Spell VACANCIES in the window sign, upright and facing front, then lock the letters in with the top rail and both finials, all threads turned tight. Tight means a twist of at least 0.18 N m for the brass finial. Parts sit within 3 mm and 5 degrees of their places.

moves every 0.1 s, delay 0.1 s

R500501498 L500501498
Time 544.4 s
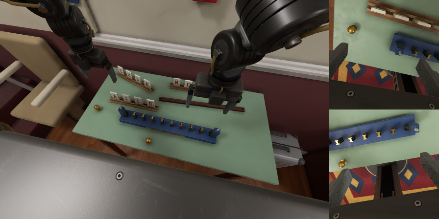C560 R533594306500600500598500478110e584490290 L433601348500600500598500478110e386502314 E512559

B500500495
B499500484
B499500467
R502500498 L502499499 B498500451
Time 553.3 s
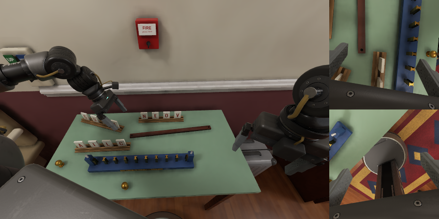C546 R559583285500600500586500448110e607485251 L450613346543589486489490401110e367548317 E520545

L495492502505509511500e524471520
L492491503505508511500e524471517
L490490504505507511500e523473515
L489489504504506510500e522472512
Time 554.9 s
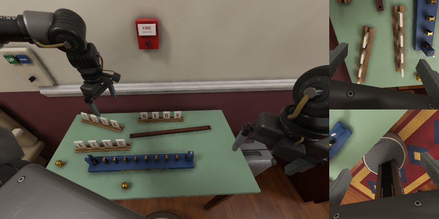C546 R559583285500600500586500448110e607486251 L436599353500600500470500405110e382516321 E520545

hold
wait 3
L499501497
hold
hold
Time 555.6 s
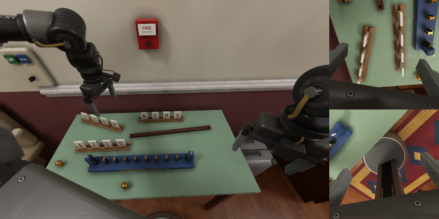C546 R559583285500600500586500448110e607486251 L435599353500600500470500405110e382516321 E520545

L500500498
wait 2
L493508504500500500488
L484516510500500500467
L474526519
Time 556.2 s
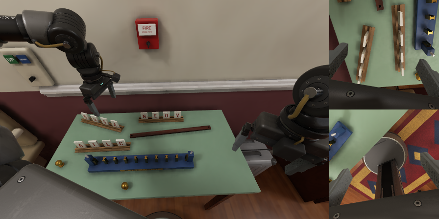C546 R559583285500600500586500448110e607486251 L435599354500600500470500405110e381516321 E520545

L468532525500500500460
L465535528501500500468
L464536528501500500464
L466537526
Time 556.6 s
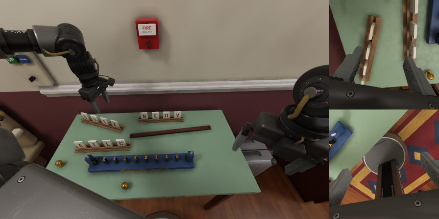C546 R559583285500600500586500448110e607486251 L424611363500600499470499405058e378525322 E520545

L469540523501500501483e508527516
L475544519e508533517
L481546514e510534517
L488544509e510532515
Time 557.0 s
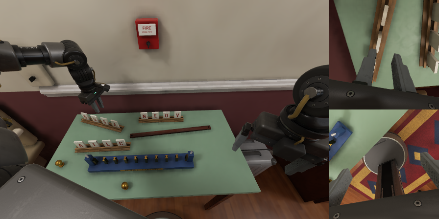C546 R559583285500600500586500448110e607486251 L412626373500600500470499405026e377535325 E520545

L493538504e513527515
L498523500
L500510498501500500497
hold
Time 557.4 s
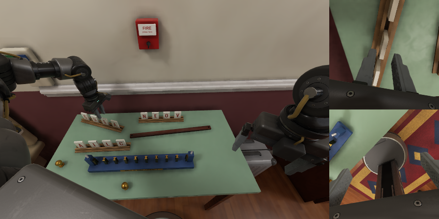C546 R559583285500600500586500448110e607486251 L409641376499600500470499405026e377545327 E520545

L500499498
hold
hold
hold
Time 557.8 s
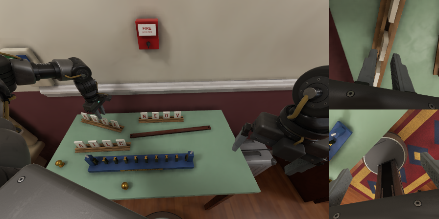C546 R559583285500600500586500448110e607486251 L409641376500600500470500405023e377545327 E520545

L500509499
L500518499500501500500
L500525499e512518512
L499524499e512518511
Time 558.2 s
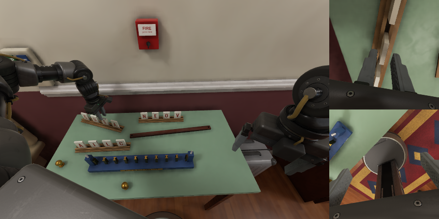C546 R559583285500600500586500448110e607486252 L409645376500600500469500405023e378547328 E520545

L499520498e511516510
L500513498e511509510
L500507498
hold
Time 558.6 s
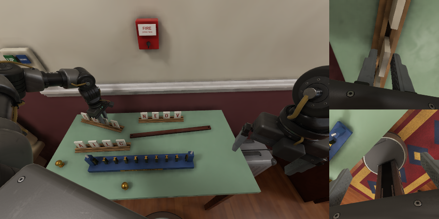C546 R559583285500600500586500448110e607486251 L409653376500600500469500405023e379552328 E520545

hold
L500500498500500500477
hold
hold
L500500499
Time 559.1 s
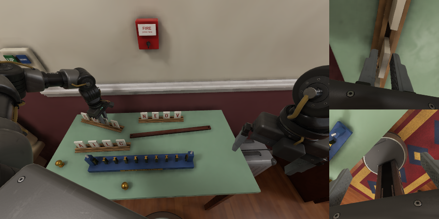C546 R559583285500600500586500448110e607486251 L409653376500600500469500405014e379552328 E520545

hold
hold
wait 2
L500486498
L500471498
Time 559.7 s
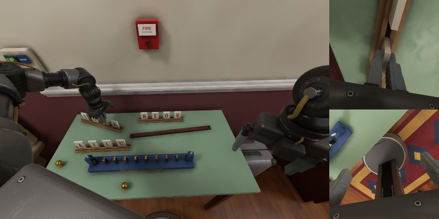C546 R559583285500600500586500448110e607486251 L409653376500600500469500405007e379552329 E520545

L503456496
L509451493500499500500
L522455487500498500500
L535466480499497500500e516483511
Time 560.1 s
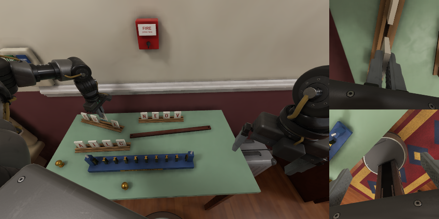C546 R559583285500600500586500448110e607486251 L410638375500600501469501405007e376547326 E520545

L546482474499496500500e523483516
L552493472499495500500e528485520
L554500469499495500500e533490523
L554502470499495500500e537493525
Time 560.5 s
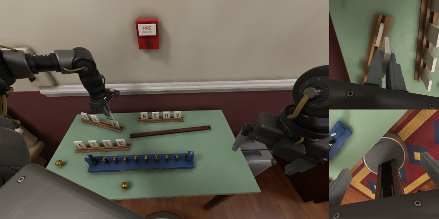C546 R559583285500600500586500448110e607486251 L426629367500600501474501403007e380540328 E520545

L554503469499496500500
L555503469499496499500
L555502469500495499500
L554502470500495499500
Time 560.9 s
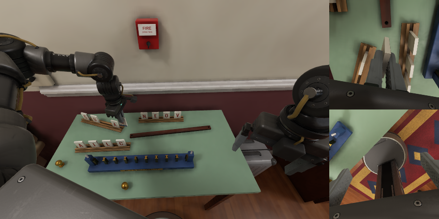C546 R559583285500600500586500448110e607486251 L447629355499600500480500402007e392538336 E520545

L554502470500495500500e556499523
L554502470499496500500e559498520
L554502470500496500500e561499517
L554502470500495499500e560503513
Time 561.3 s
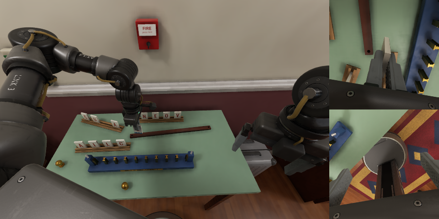C546 R559583285500600500586500448110e607486252 L468630344499600500487500401007e412537343 E520545

L554502470500495499500e563503509
L554502470500495500500e563502506
L553502470500496500500e567493499
L553502470500496500500e565494495
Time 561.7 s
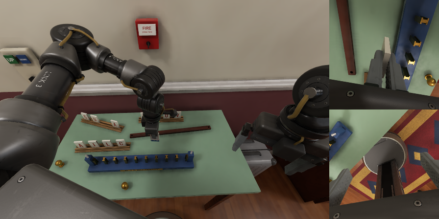C546 R559583285500600500586500448110e607486251 L490630332500600500493500400007e436536347 E520545

L552501471500495500500e561499492
L549503472499495499500e552506491
L541506476500496499500
L531508482
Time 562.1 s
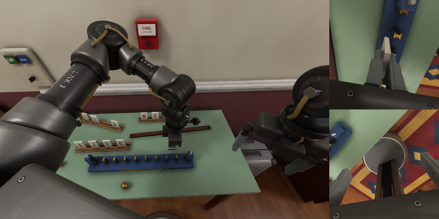C546 R559583285500600500586500448110e607486252 L510631321499600500500500400007e461534343 E520545

L517509489
L506508495
L499505499500499500500
hold
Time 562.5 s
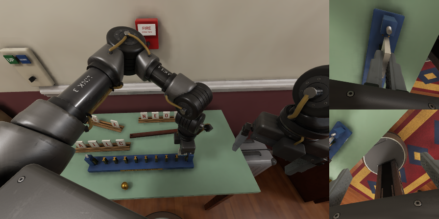C546 R559583285500600500586500448110e607486251 L519634316500600500502500400007e471537341 E520545

L499501499500500500500
hold
hold
L499502498
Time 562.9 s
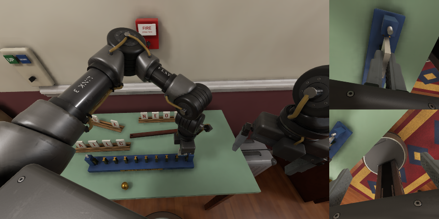C546 R559583285500600500586500448110e607486251 L519635317500600500502500400007e471538341 E520545

L499503498
L499505498
L499505498
L500506498
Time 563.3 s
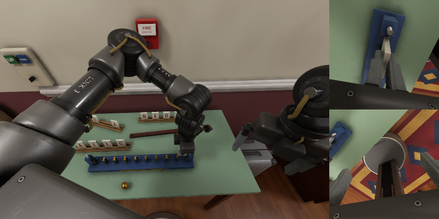C546 R559583285500600500586500448110e607486251 L519636316500600500502500400007e471539341 E520545

L500505499
L500505499
hold
hold
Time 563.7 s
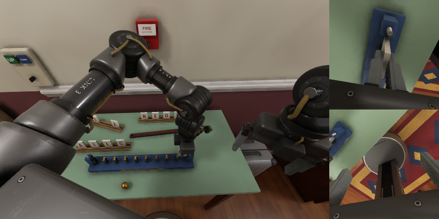C546 R559583285500600500586500448110e607486252 L519637317499600500502500400007e471539341 E520545

L500499499
L500494499
L500491499
L499493498
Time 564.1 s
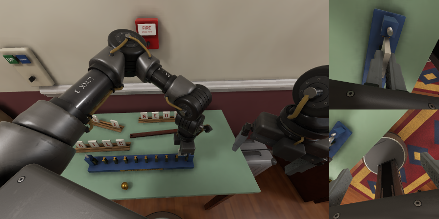C546 R559583285500600500586500448110e607486251 L519635316500600500502500400007e471539341 E520545

L499498497
L499503498
hold
hold
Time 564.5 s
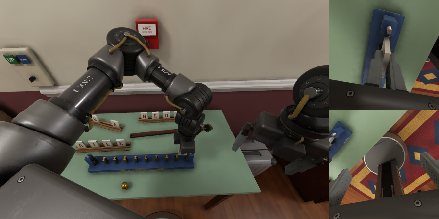C546 R559583285500600500586500448110e607486251 L519634317500600500502500400007e471538341 E520545

hold
hold
hold
hold
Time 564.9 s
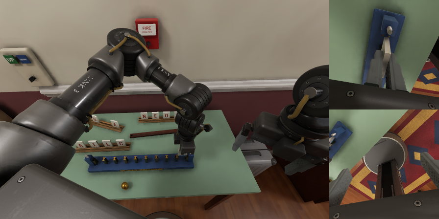C546 R559583285500600500586500448110e607486251 L519635317500600500502500400007e471538341 E520545

L499502499
L499504499
L499505498
L499505498
L500505498
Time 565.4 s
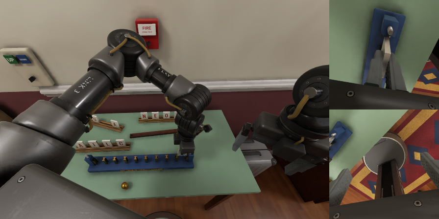C546 R559583285500600500586500448110e607486251 L518636317500600500502500400007e471539341 E520545

L500506499
hold
hold
hold
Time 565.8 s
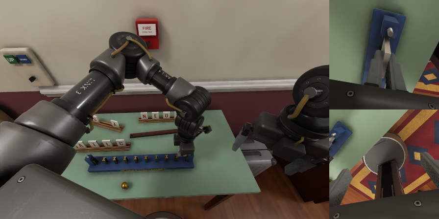C546 R559583285500600500586500448110e607486251 L519637317500600500502500400007e471540341 E520545

hold
L499508498
L499517498
L499522498
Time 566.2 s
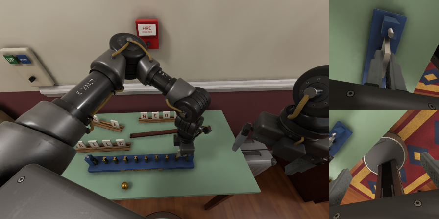C546 R559583285500600500586500448110e607486251 L519639317500600500502500400007e471541341 E520545

L499521499
L499516498
L499511498500500500517
hold
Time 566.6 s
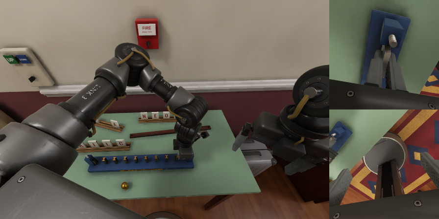C546 R559583285500600500586500448110e607486251 L518646316500600500502500400007e472548342 E520545

hold
L500501499
L500501499
hold
